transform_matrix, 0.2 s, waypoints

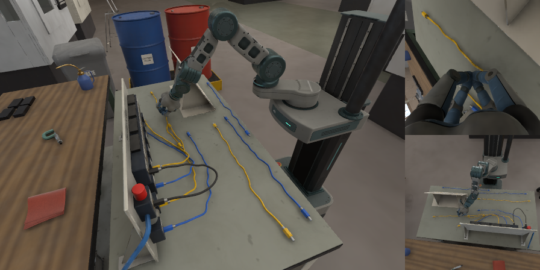R 675 -290 42, 41 -49 -77, 19 87 -45, 0, tips 0 -8 158, 10 0 158, 0 8 158, -10 0 159. Base. Camera 693 653 632, -18 -74 -65, -96 28 -6
matrix: -0.890 0.192 0.413 0.675 -0.038 0.872 -0.488 -0.290 -0.454 -0.451 -0.769 0.042; gripper: 0.000; thumb: 0.000 -0.008 0.158; index: 0.010 0.000 0.158; middle: 0.000 0.008 0.158; ring: -0.010 0.000 0.159
base: 0.000 0.000 0.000

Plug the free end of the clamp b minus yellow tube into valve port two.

matrix: -0.879 0.112 0.464 0.683 -0.131 0.878 -0.460 -0.272 -0.459 -0.465 -0.757 0.054; thumb: 0.000 0.020 0.139; index: -0.029 0.000 0.126; middle: 0.000 -0.030 0.127; ring: 0.030 0.000 0.126
